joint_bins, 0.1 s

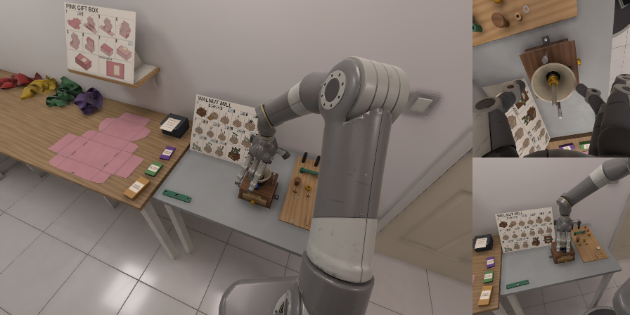R joints 17 38 23 102 -33 51 -135, 612 11 166, 0 1 -100, -74 67 1, 99, tips 0 -63 176, 30 120 161, 0 60 178, -30 123 158. Torso joints 812. Base. Camera 19 152 900, 67 -4 -74, -6 -100 0

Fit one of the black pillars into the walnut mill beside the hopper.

128 131 125 116 130 137 134 168 128 128 128 128 128 128 128 128 128 128 129 127 128 128 128 128
